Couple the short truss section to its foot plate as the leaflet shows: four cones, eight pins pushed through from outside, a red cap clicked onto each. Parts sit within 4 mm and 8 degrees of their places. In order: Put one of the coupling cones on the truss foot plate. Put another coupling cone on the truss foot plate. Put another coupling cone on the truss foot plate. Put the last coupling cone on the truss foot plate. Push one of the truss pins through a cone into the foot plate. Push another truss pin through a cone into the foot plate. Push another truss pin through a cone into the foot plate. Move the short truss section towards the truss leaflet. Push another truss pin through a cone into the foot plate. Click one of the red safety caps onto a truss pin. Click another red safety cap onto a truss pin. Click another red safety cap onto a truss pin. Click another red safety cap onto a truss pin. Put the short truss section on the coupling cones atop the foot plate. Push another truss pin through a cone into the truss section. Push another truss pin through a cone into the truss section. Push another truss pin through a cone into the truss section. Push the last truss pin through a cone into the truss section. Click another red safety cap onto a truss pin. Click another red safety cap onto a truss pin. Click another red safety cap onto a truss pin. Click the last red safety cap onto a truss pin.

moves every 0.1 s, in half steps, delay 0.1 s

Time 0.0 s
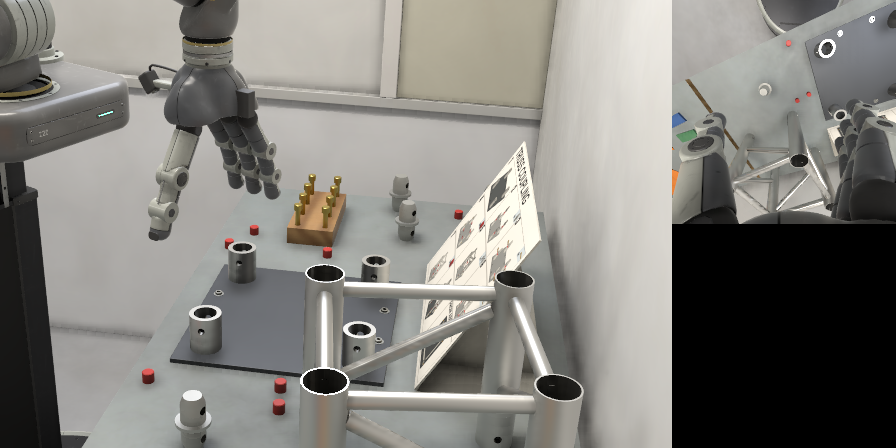C524 R463609515500600500554500584152t500408676i530590678m500590678r470590678e411484577

hold
Ri500503499r500503499
Ri500513494r500513494
Ri500520490r500520490
Ri500527483r500527483
Ri500521485r500521485
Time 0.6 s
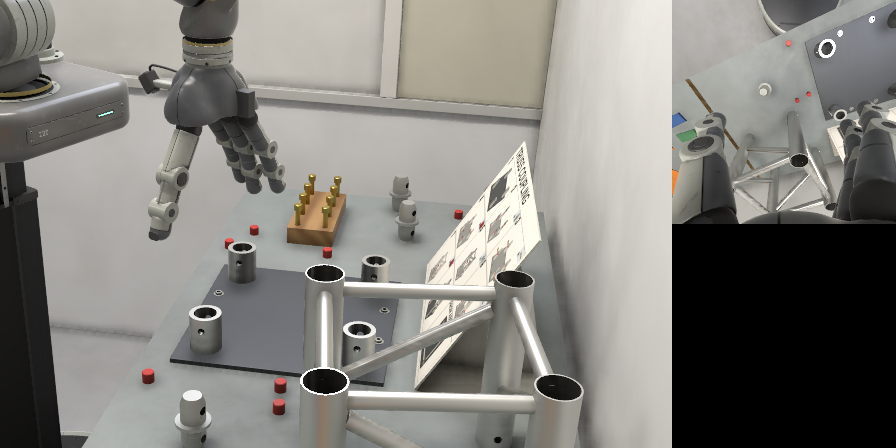C524 R463609515500600500554500584152t500408676i530606671m500590678r470606671e411484577

Ri500514489r500514489
Ri500507494r500507494
hold
hold
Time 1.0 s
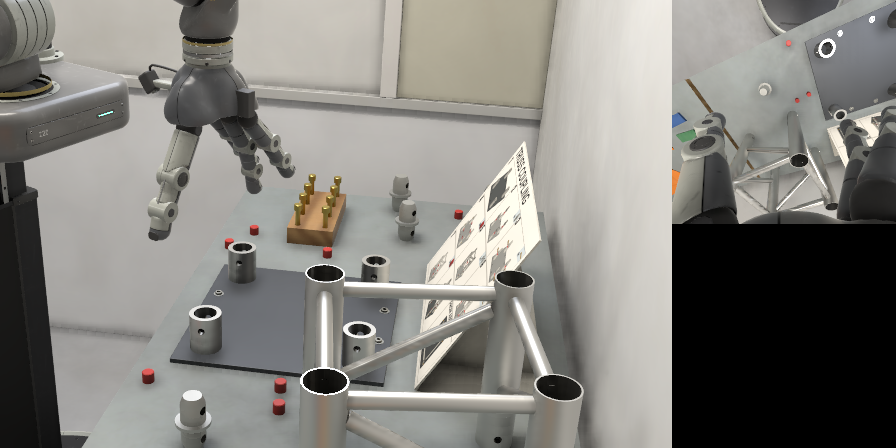C524 R463609515500600500554500584152t500407676i530624657m500590678r470624657e410484577

R500496500
R500484500e500484500
R500470500e501468498
R500458500e500458500
R500450500e496456503
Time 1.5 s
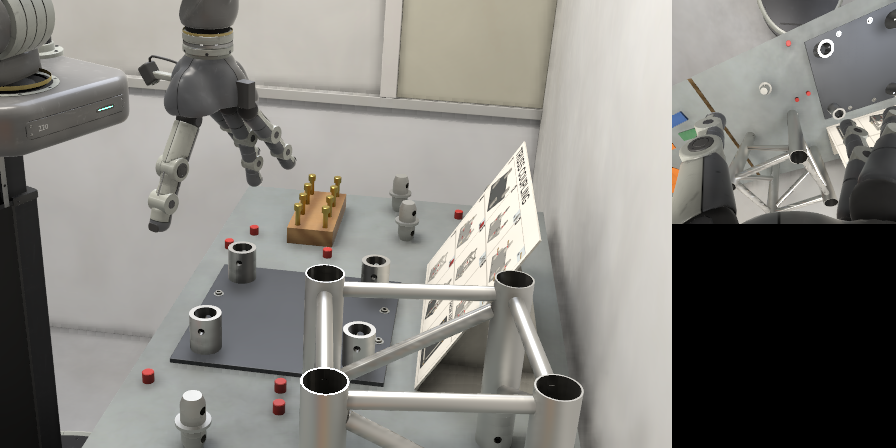C524 R463605515500600500554500584152t500407676i530624657m500590678r470624657e410480577

R500448500e496456503
R498454499e497458501
R500460500e500460500
R500462500e503460499
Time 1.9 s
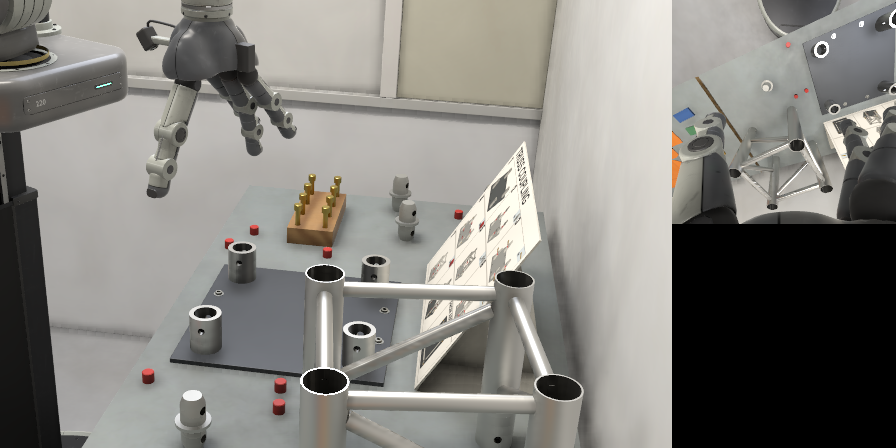C524 R463595514500600500554500584152t500407676i530624657m500590678r470624657e409471577

R499462502e503460499
R499460502e500460500
R500460500e500460500
R500464500e503460499
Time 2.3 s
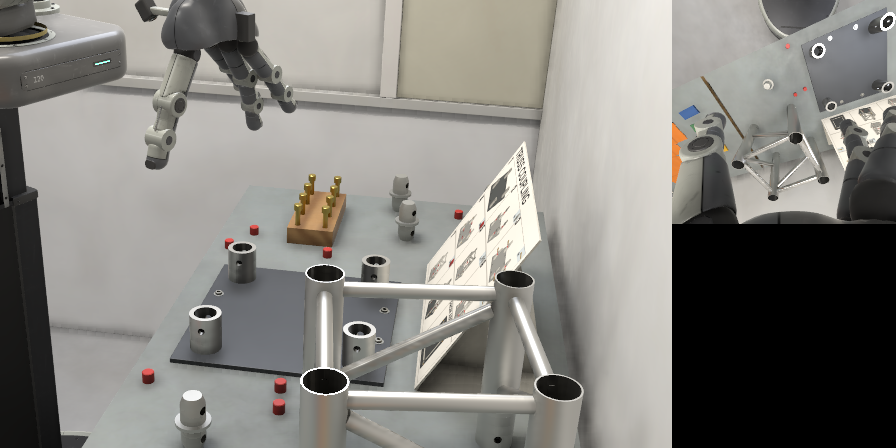C524 R463586515500600500554500584152t500407676i530624657m500590678r470624657e410462577

R500474500e506464497
R500488500e506480497
hold
hold
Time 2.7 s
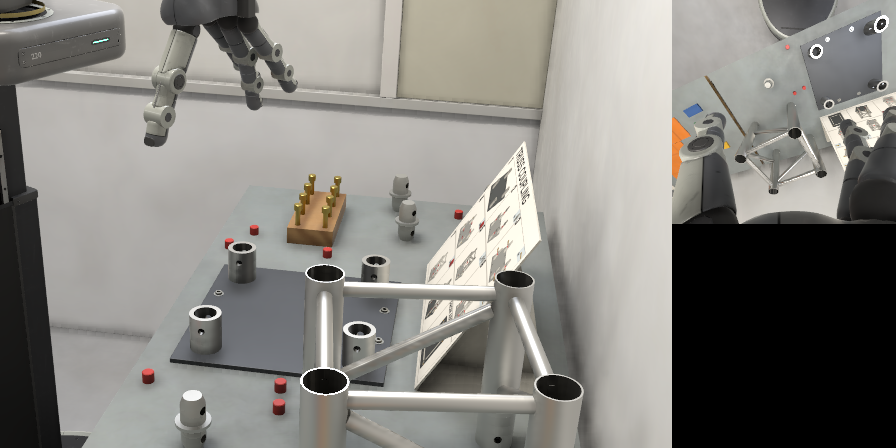C524 R463580515500600500554500584152t500407676i530624657m500590678r470624657e411455577

hold
hold
hold
B499500501
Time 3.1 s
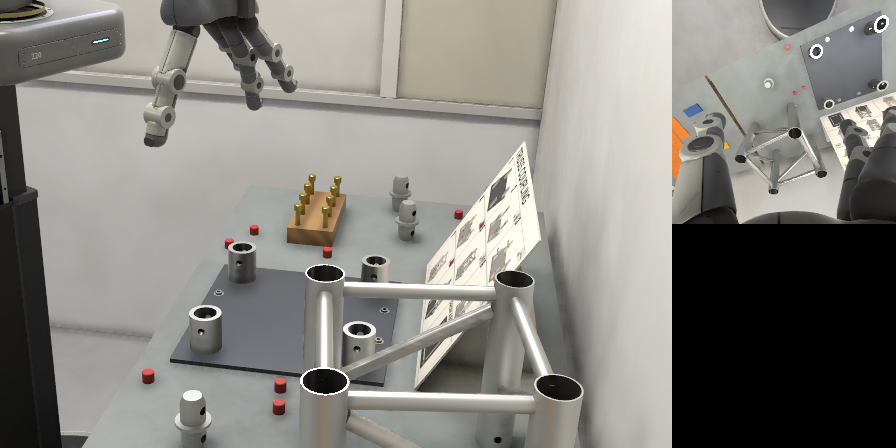C524 R463580515500600500554500584152t500407676i530624657m500590678r470624657e411455577

B498500503
B497500506
B495500509
B493500511
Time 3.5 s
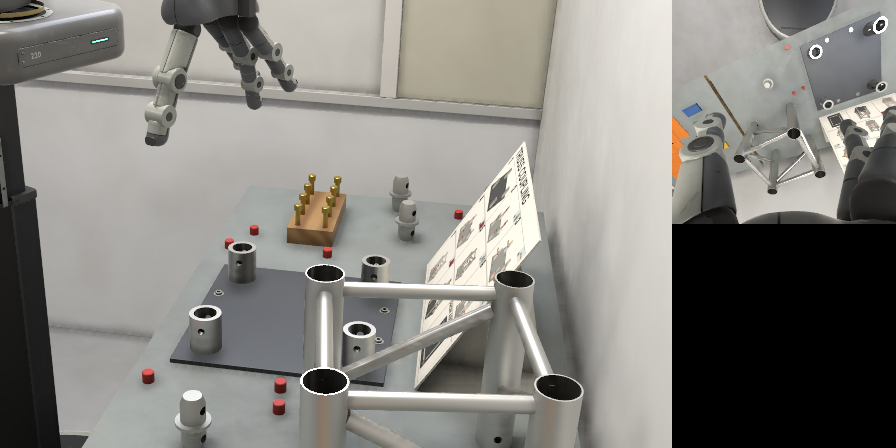C524 R463580516500600500553500585152t500407676i530624657m500590678r470624657e410455578

B492500513
B492500514
B491500515
B490500516
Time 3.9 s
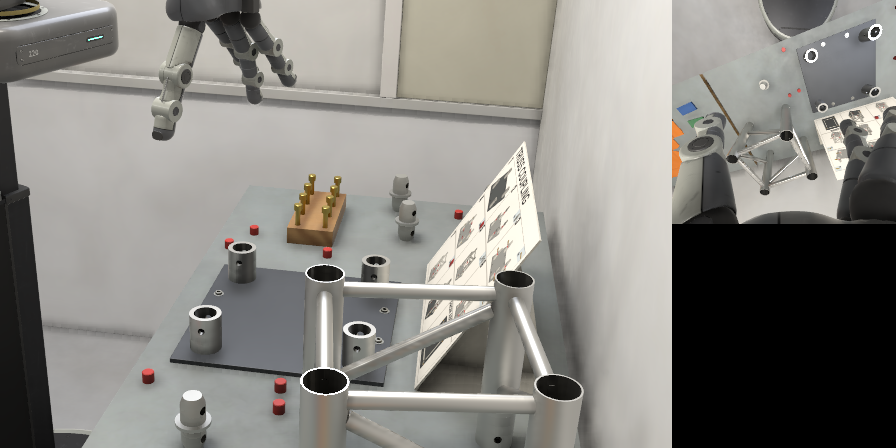C524 R463580522500600500550500587152t500407676i530624657m500590678r470624657e408455581

B490500517
B490500516
B490500516
B491500515
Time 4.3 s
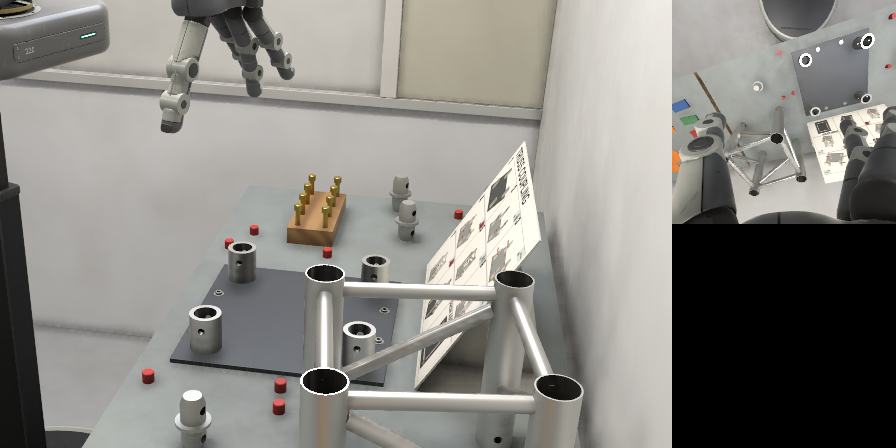C524 R464580529500600500546500589152t500407676i530624657m500590678r470624657e405455586

B492500514
B492500512
B493500511
B495500508
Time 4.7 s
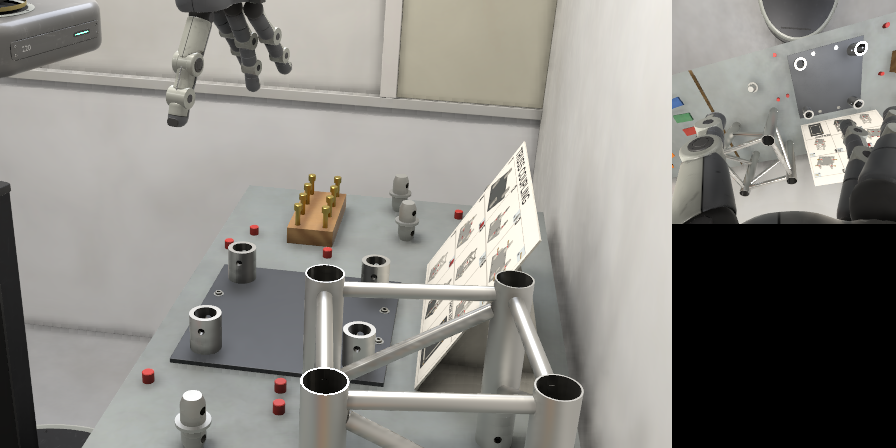C524 R463580535500600500542500591152t500407676i530624657m500590678r470624657e403455589

B497500506
B498500503
hold
hold
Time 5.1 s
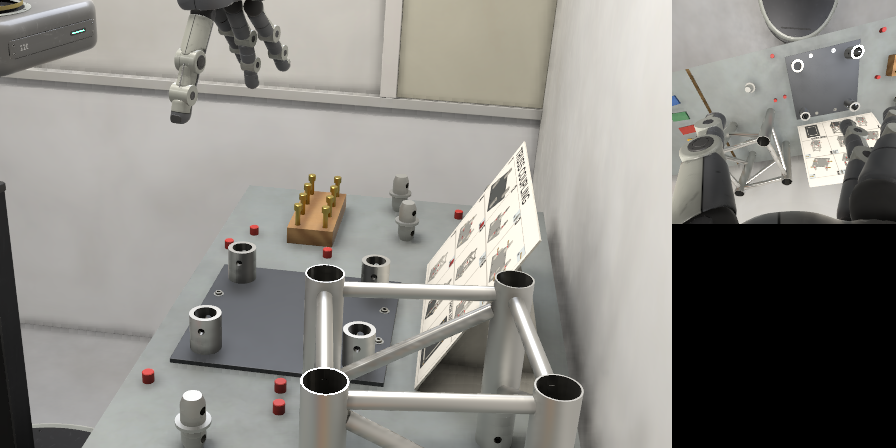C524 R463580538500600500540500592152t500407676i530624657m500590678r470624657e402455591

hold
hold
hold
hold
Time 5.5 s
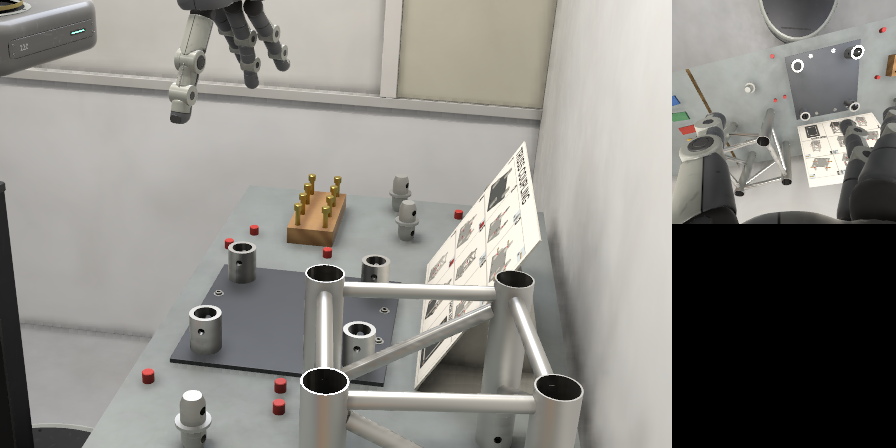C524 R463580538500600500540500592152t500407676i530624657m500590678r470624657e402455591

hold
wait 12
B504500506
B512500518
B521501532
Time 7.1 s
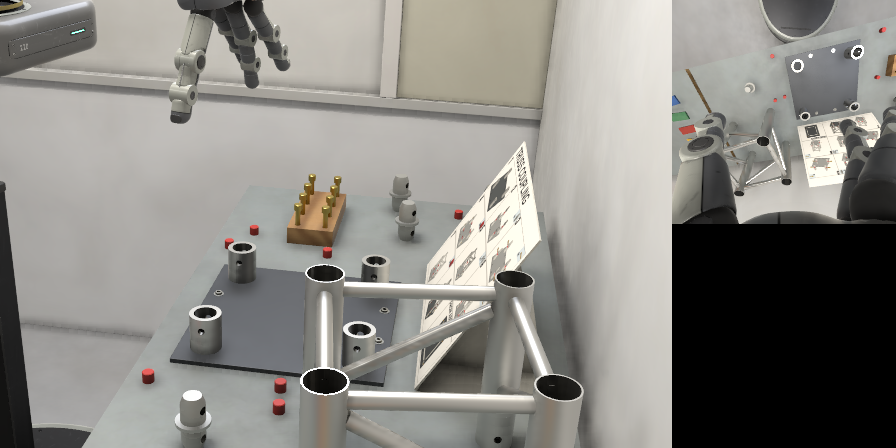C524 R464580539500600500539500592152t500407676i530624657m500590678r470624657e402455591

R506502501 B529501545
B537502555
B543502564
R504500502 B545503568
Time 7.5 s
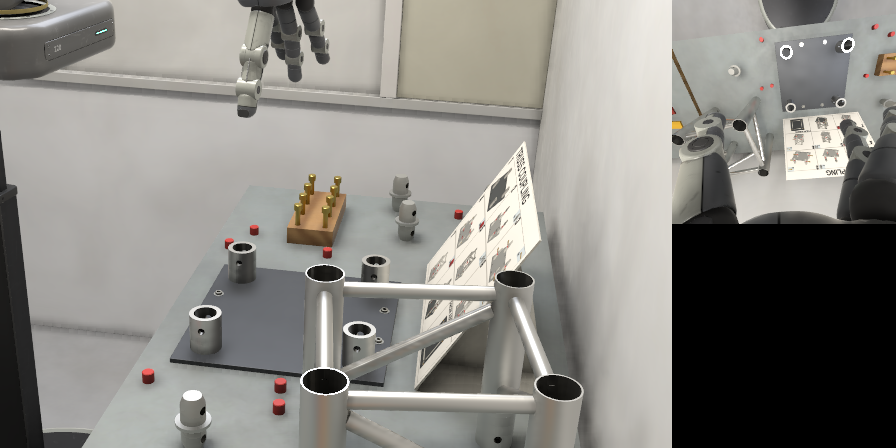C524 R484580550500600500527500596152t500407676i530624657m500590678r470624657e416455594

B547503572
B546503570
B543503565
B538502558
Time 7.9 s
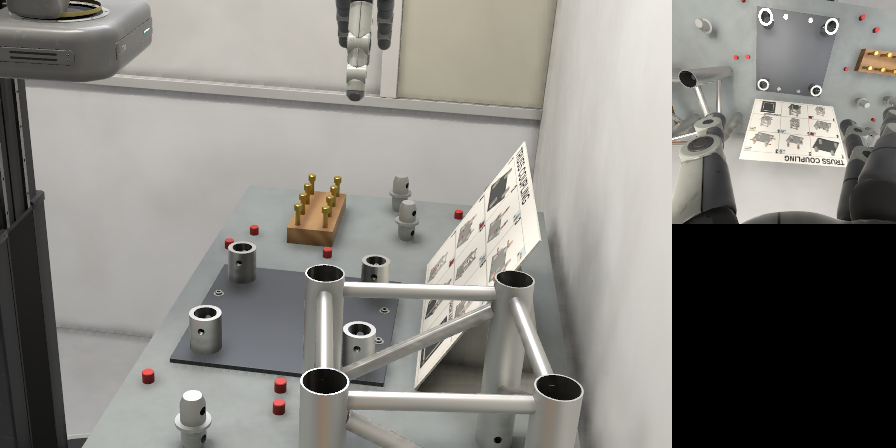C524 R513580574500600500505500600152t500407676i530624657m500590678r470624657e437455602

B532502547
B524501536
R496500498 B515501522
hold
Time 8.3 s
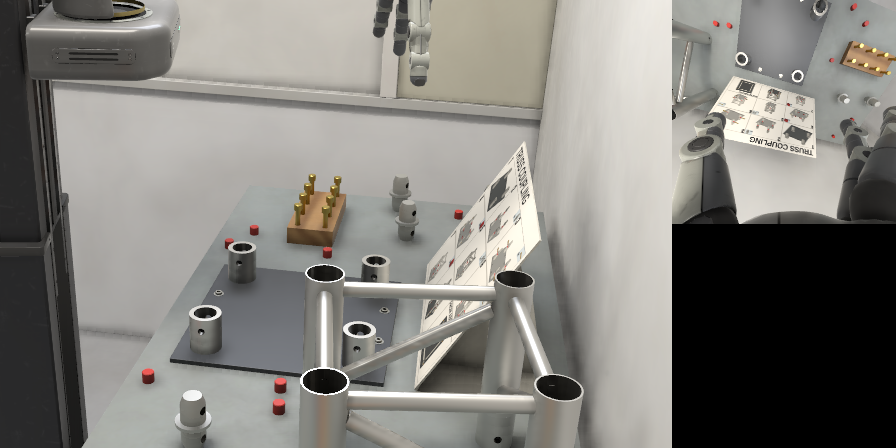C524 R529580593500600500491500600152t500407676i530624657m500590678r470624657e450455611

R496498495
hold
hold
hold
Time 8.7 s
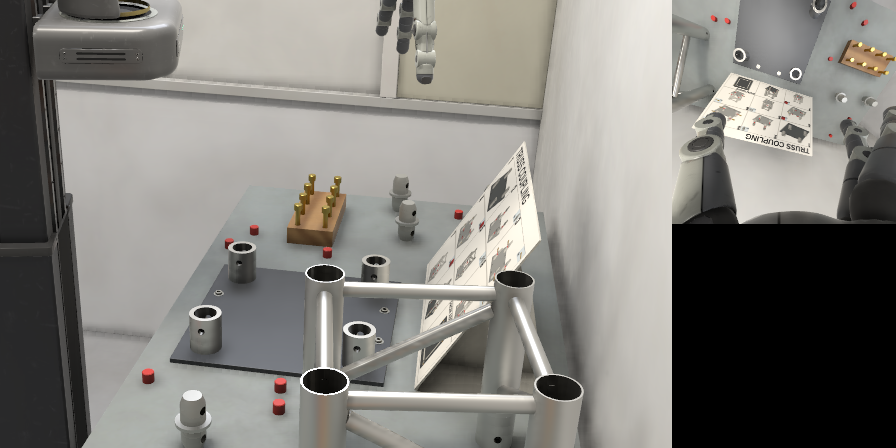C524 R531580596500600500489500599152t500407676i530624657m500590678r470624657e451455611

hold
hold
R501516514500506500500t500505500m500495500
R505534532500512500500t500512500m500488500
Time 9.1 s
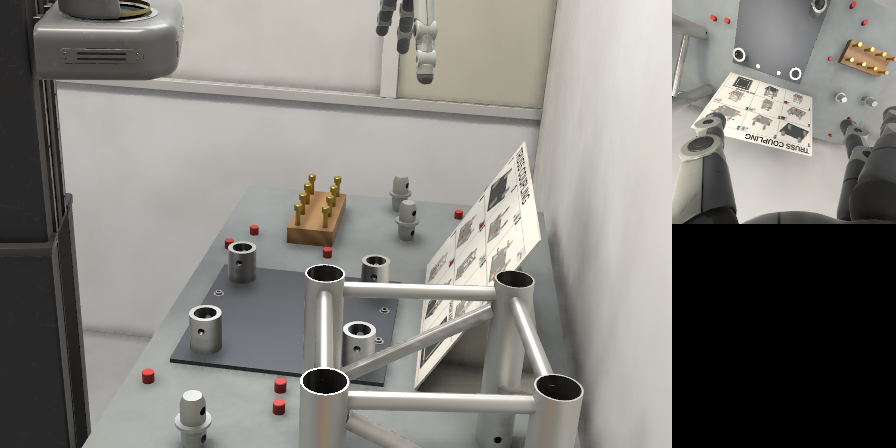C524 R531580596500600500489500599152t500407676i530624657m500590678r470624657e451455611

R506544542500514500500t500511500m500489500
R506546542500514500500t500510499m500490499
R505546541500514500500t500508499m500490499
R505544544501514498500t500507500m500489500
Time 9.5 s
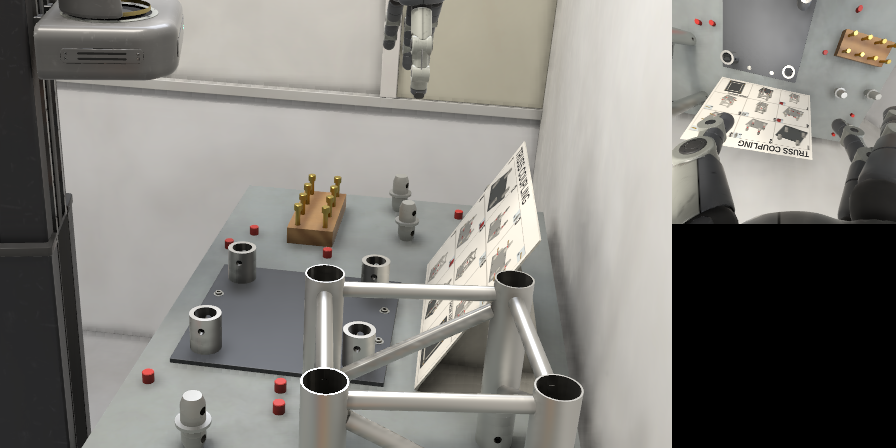C524 R533589604500600500499500600134t500420676i530624657m500577678r470624657e457458616

R507544545501514498500t500506500m500488500
R505546544500516500500t500507500m500488500
R505546544500516500500t500507500m500488500
R506546542501514498500t500508499m500488500
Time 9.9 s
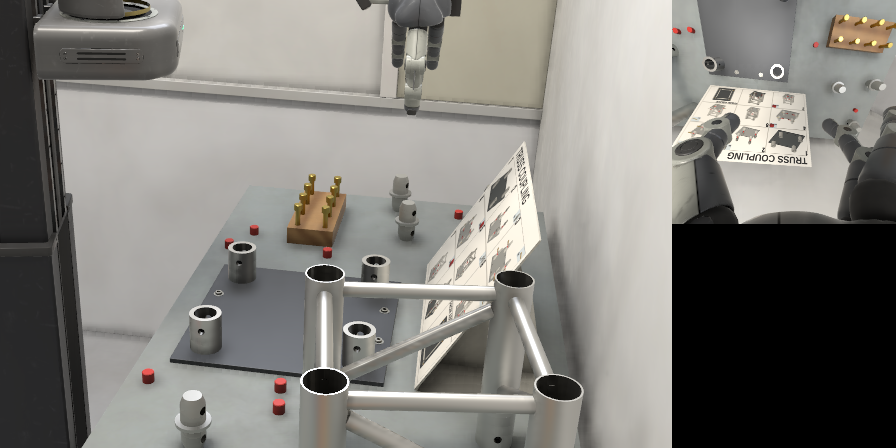C524 R534598613500600500509500600114t500427676i530624657m500564678r470624657e463462622

R506544542501514498500t500508499m500488500
R506544542501514498500t500509500m500488500
R505546544500514500500t500509500m500488500e523528538
R505546544500514500500t500510500m500490500e522530539
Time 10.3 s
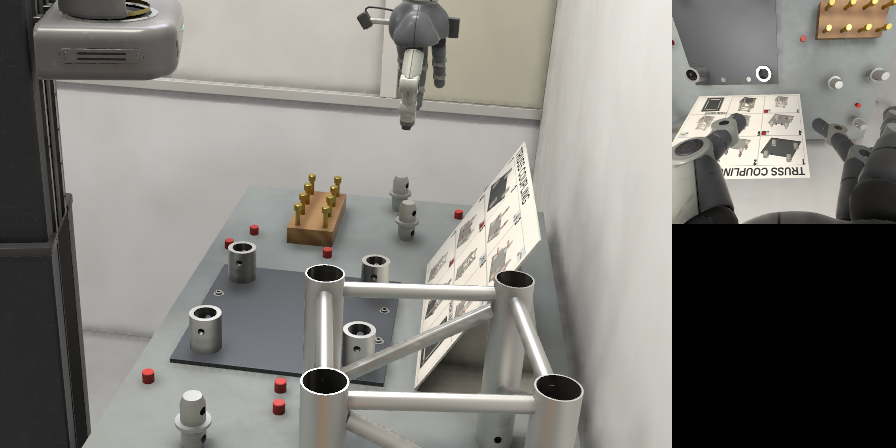C524 R535609624500600500523500597088t500437676i530624657m500548678r470624657e468468628

R505546544501516498500t500510500m500495500e520530534
R506546542501516498500t500510500m500497500
R506544542501514498500t500512500m500498500
R506544542501514498500t500512500
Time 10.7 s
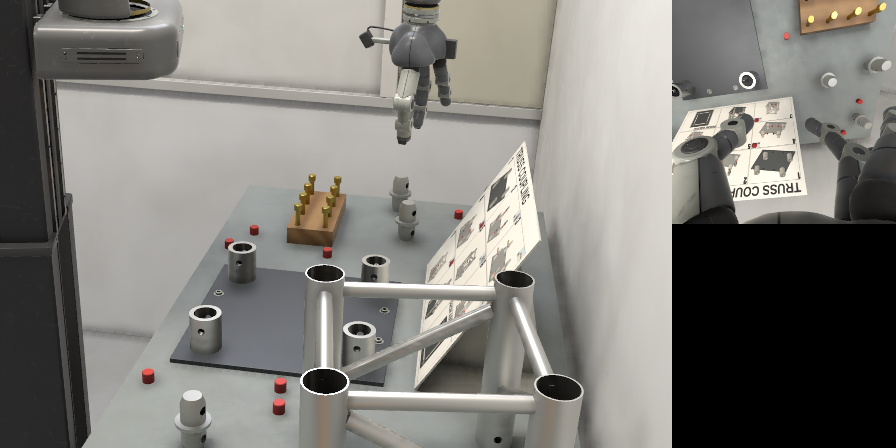C524 R537620633500600500534500594068t500448676i530624657m500539678r470624657e473475637

R504546543500514500500t500502500m500494499
R505546544500514500500t500510498i500495504m500481495r500495504
R506546542501516498500t500502500i500501500m500498500r500501500
R506544542501516498500t500504500i500501499m500506501r500501499
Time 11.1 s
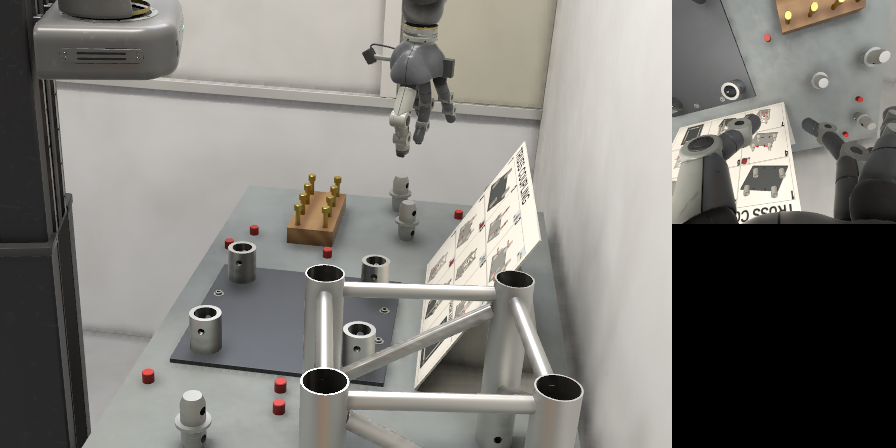C524 R538629642499600499543501590056t500456676i530624657m500535677r470624657e477483644

R506544542501514498500
R505546544501514498500m500506501
R505546544501514498500e507544538
R506546542500514500500
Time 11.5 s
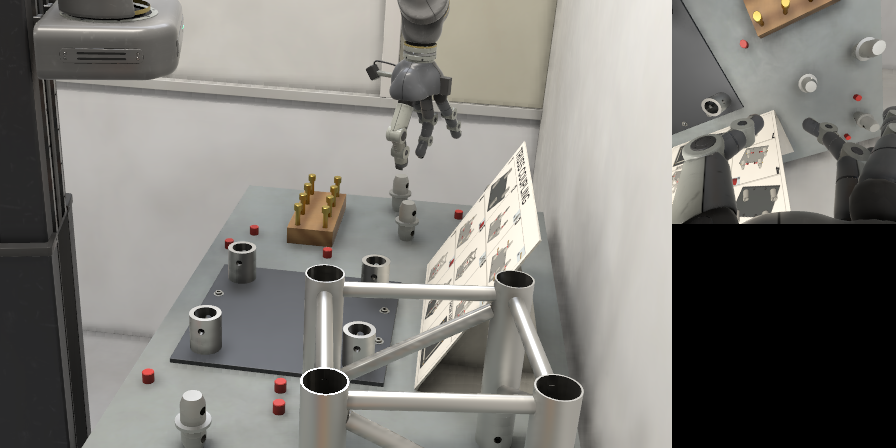C524 R539640653500600500555500583053t500460676i530624657m500536678r470624657e480492651

R506544542500516500500
R506544542501516498500
R505542537501512498500
R501540530501510498500
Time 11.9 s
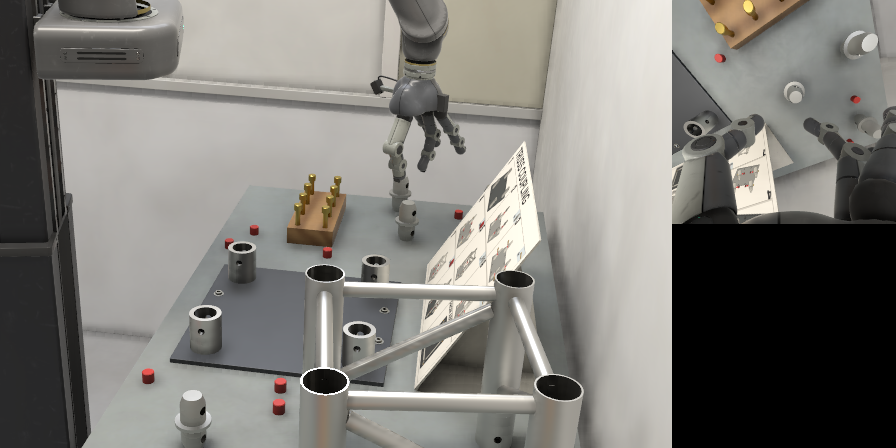C524 R541651662500600499565501576054t500461676i530624657m500537678r470624657e481503660

R503538524501508498500
R504536518503506499500
R503530511
R501524503
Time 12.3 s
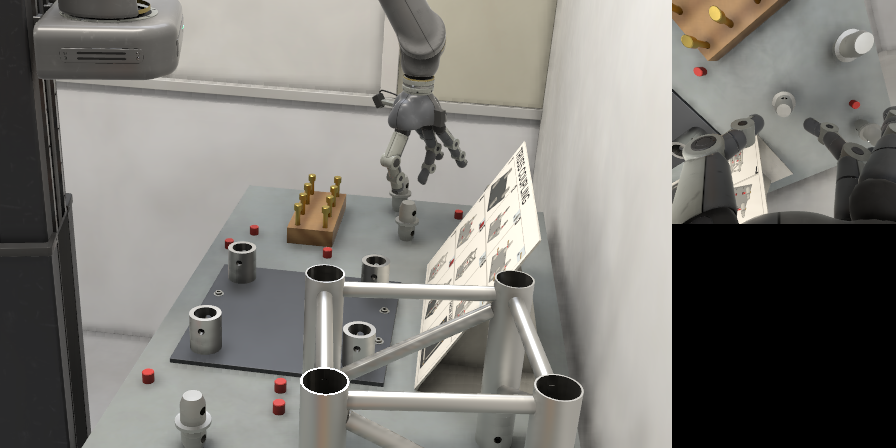C524 R541659668500600500570500572054t500461676i530624657m500537678r470624657e483511663

R498514499500500500500
hold
hold
hold
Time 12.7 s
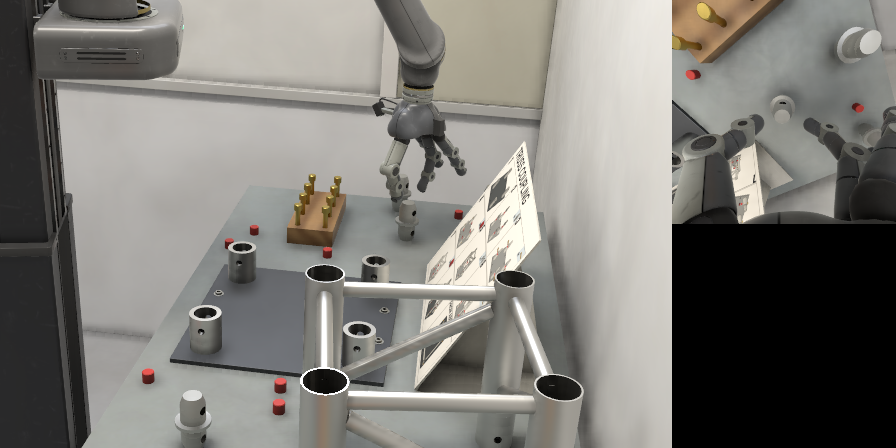C524 R541663669500600500570500571054t500461676i530624657m500537678r470624657e484514663

hold
hold
R499512497
R500526496
R500532496
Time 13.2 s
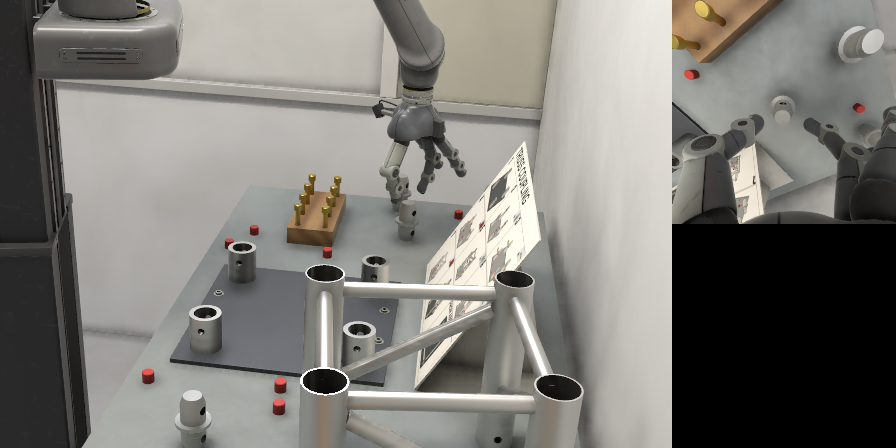C524 R541665668500600500570500571054t500461676i530624657m500537678r470624657e484514663

R498530499
R498528499
R500528500t500504500m500496500
R502524501t500512500m500488500
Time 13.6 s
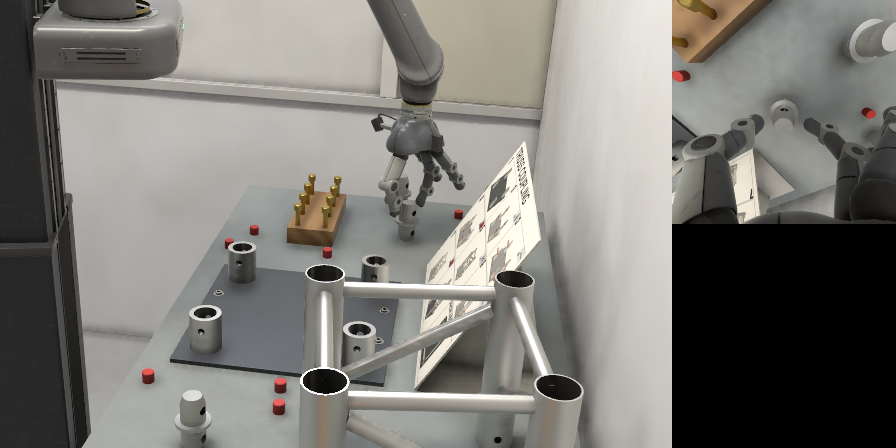C524 R541671668500600500570500571054t500461676i530624657m500537678r470624657e486520663

R500518500m500488500e499516506
Rt500512500m500488500
R500500500t500504499i500499501m500494498r500499501
Rt500512496i500496504m500481493r500496504
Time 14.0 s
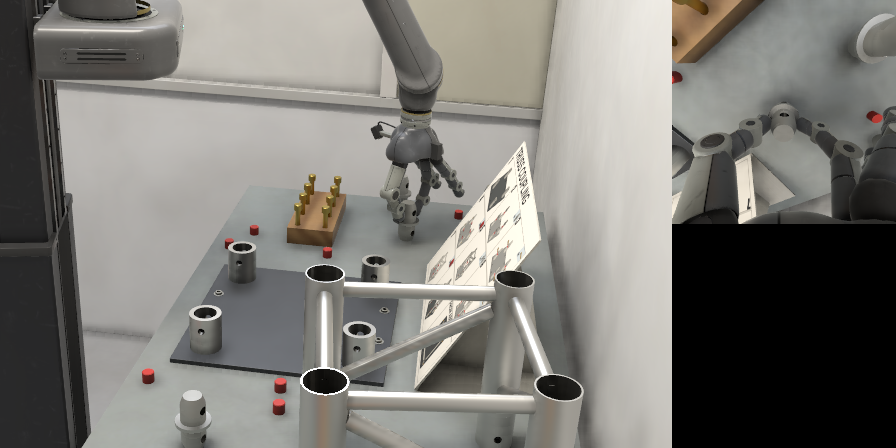C524 R541674668500600500570500571031t500472676i530624657m500526679r470624657e486523664

Rt500521491i500493506m500467484r500493506
Rt500526489i500492506m500462481r500492506
Ri500492506m500462481r500492506
Rt500527489i500492506m500460480r500492506
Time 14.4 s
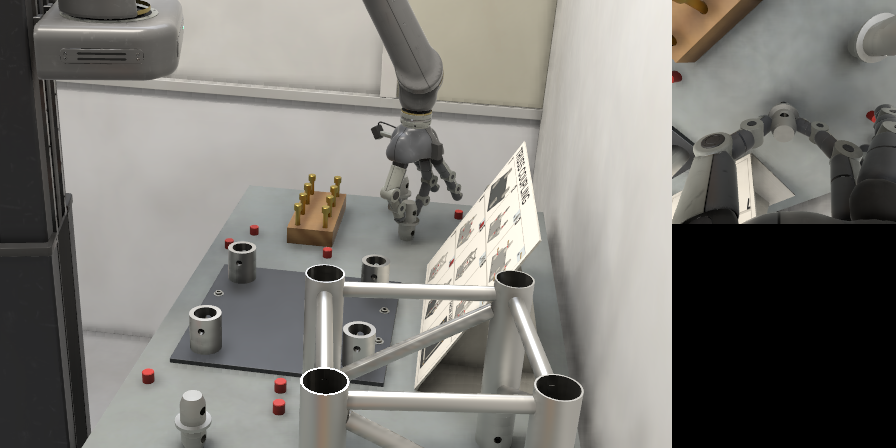C524 R541675668500600500570500571027t500473675i530618662m500524677r470618662e487523664

Ri500492505r500492505
Ri500492505r500492505
Ri500492505r500492505
Ri500492505r500492505
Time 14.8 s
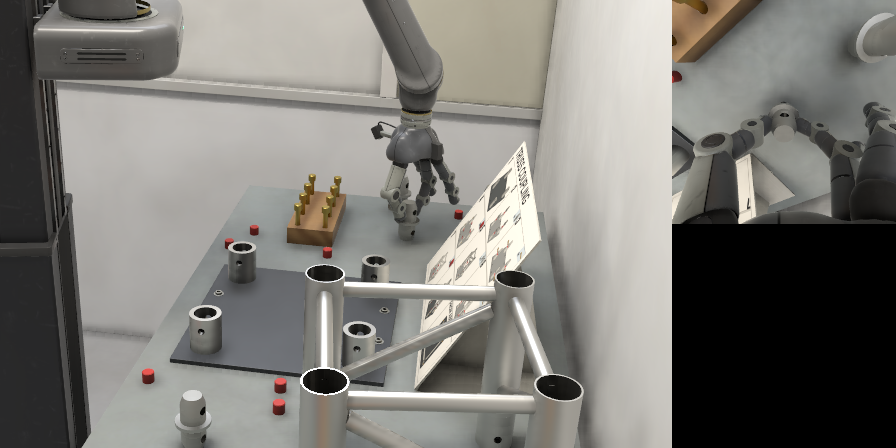C524 R541675668500600500570500571027t500474675i530607669m500524677r470607669e487523664

Ri500492505r500492505
Rt500526489i500492504r500492504
R501498498
hold
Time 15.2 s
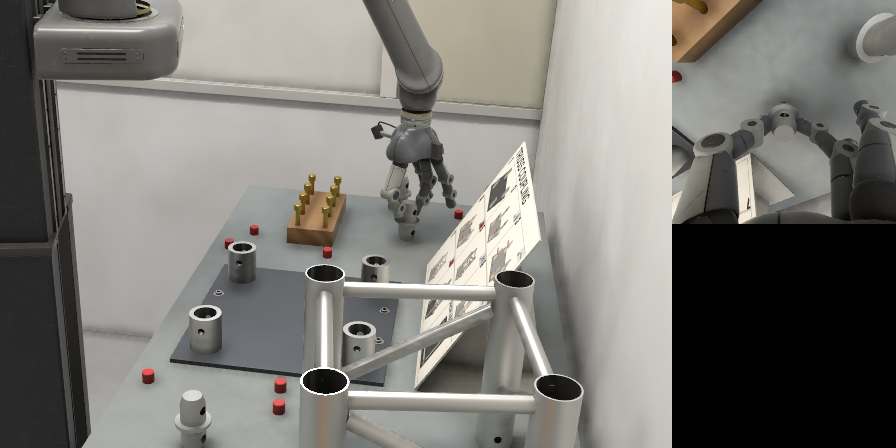C524 R541674668500600500570500571027t500474675i530598675m500524677r470598675e487523664

hold
hold
R500486500
R498474499i500498501m500461481r500498501
R496462491500504500500
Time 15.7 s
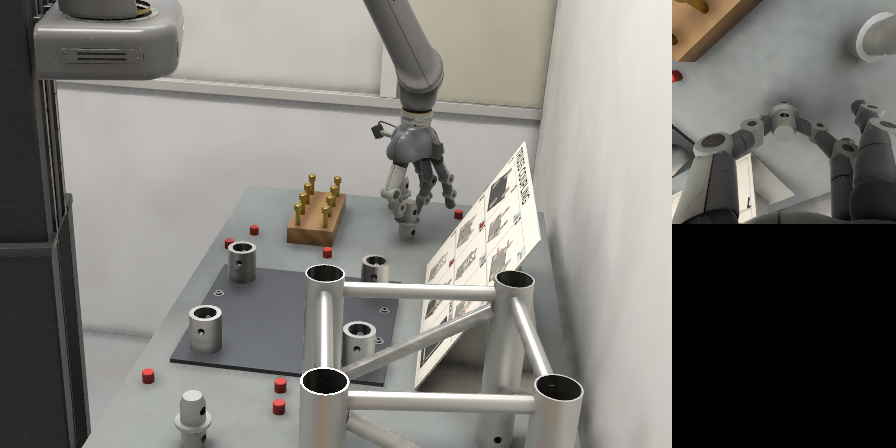C524 R542674668500600500570500571027t500474675i530596676m500524677r470596676e486522664

R491456479500510500500
R484456455499520502500
R473464428498532504500
R468468416501538503500
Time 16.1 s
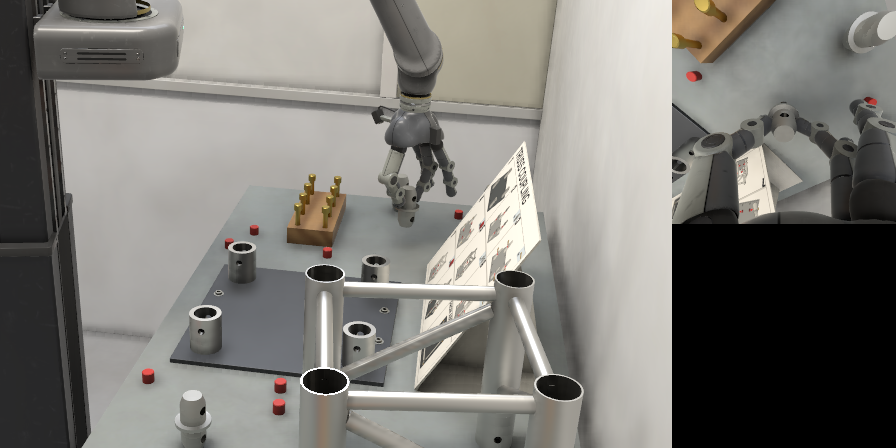C524 R540665663500600500576500565027t500474675i530594677m500524677r470594677e485513661

R468468416501538503500
R467468415499536502500e499458470
R467468418499536502500
R470470417499538502500
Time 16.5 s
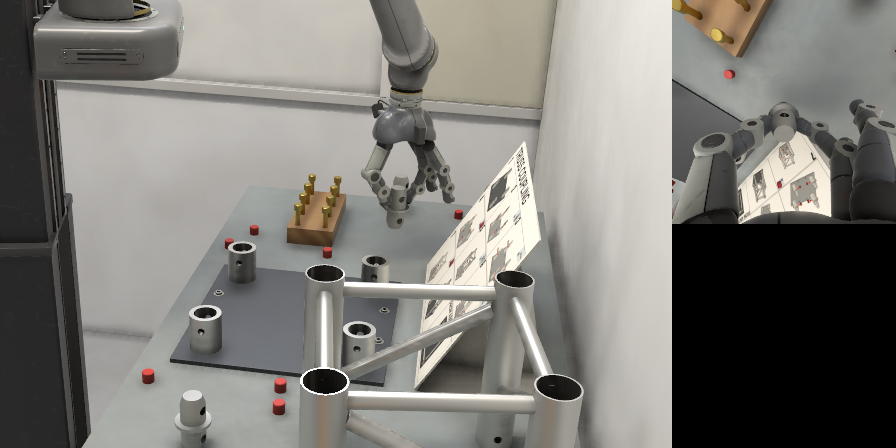C524 R534659646499600501590501544027t500474675i530594677m500524677r470594677e486503653

R477474414499538502500
R479478413499538502500
R479478413498536499500
R479478413498536499500e505476462
